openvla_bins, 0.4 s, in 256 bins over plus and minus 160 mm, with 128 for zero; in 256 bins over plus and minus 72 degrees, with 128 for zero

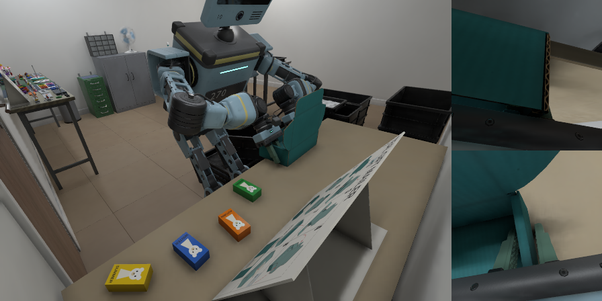R 203 30 840, 45 89 5, -71 39 -58, 24. L 345 -60 978, 45 89 3, 72 -38 58, 9. Base. Camera 478, -5 -86 -50

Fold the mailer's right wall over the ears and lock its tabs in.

127 104 115 128 128 128 66 128 128 128 128 128 128 1 128 128 128
